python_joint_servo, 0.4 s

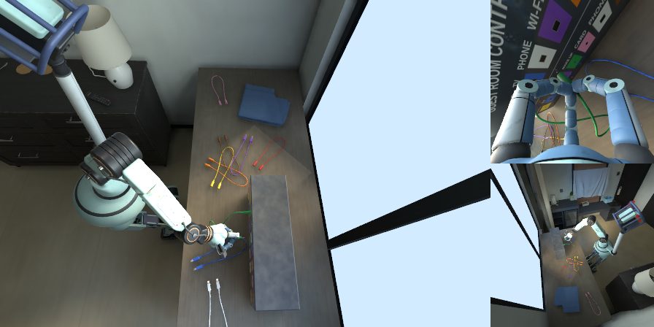R joints 47 25 112 -88 -30 -118, 449 -360 153, 66 -10 -75, -74 12 -66, 1, tips 0 -8 130, 9 2 134, -8 2 134. Torso joints 217. Base. Camera 411 -524 1208, 13 43 -89, 98 -20 5
arm.servo_j([0.825, 0.434, 1.961, -1.531, -0.523, -2.058])
arm.gripper.move(0.001)
arm.move_thumb(0.000, -0.008, 0.130)
arm.move_index(0.009, 0.002, 0.134)
arm.move_middle(-0.008, 0.002, 0.134)
torso.move(0.217)
base.move(0.000, 0.000, 0.000)

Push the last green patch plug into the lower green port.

arm.servo_j([0.801, 0.586, 1.956, -1.255, -0.533, -2.356])
arm.gripper.move(0.000)
arm.move_thumb(0.000, -0.002, 0.126)
arm.move_index(-0.007, -0.004, 0.122)
arm.move_middle(0.008, -0.005, 0.121)
